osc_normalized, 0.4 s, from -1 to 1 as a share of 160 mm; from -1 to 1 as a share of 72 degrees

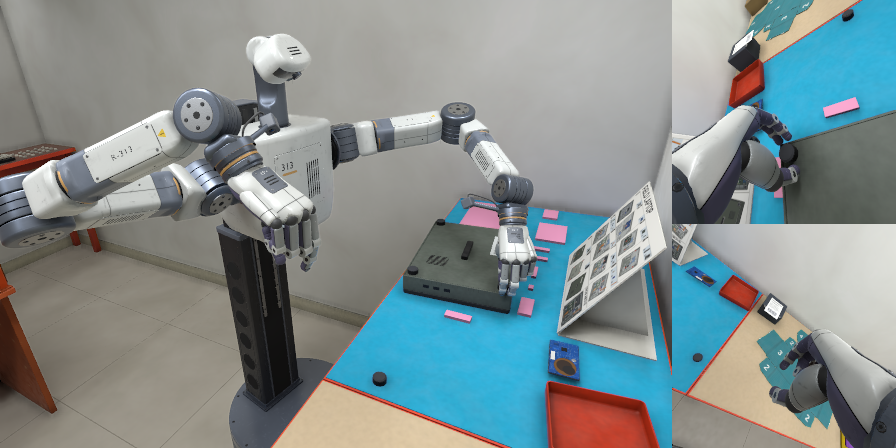R 460 -340 336, 0 0 -100, 98 18 0, 15, tips 15 25 125, 15 68 125, 6 43 74, -10 41 66, -22 39 60. L 583 193 69, 0 0 -100, -53 85 1, 37, tips 15 -21 124, 24 -73 126, 7 -74 126, -10 -40 66, -21 -39 59. Base. Camera 867 -689 628, -61 67 -41, 75 66 -5

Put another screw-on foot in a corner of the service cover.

[0.000, 0.000, 0.000, 0.000, 0.000, 0.000, 0.68, 0.000, 0.000, 0.000, 0.000, 0.000, 0.000, 0.000, 0.000, 0.000, 0.000, 0.000, 0.000, 0.000, 0.000, 0.000, -0.010, -0.001, 0.000, 0.002, 0.005, 0.331, 0.25, 0.000, 0.000, 0.000, 0.000, 0.000, 0.000, 0.001, 0.009, -0.002, 0.000, 0.000, 0.000, 0.000, 0.000, 0.000, 0.000, 0.000, 0.000]
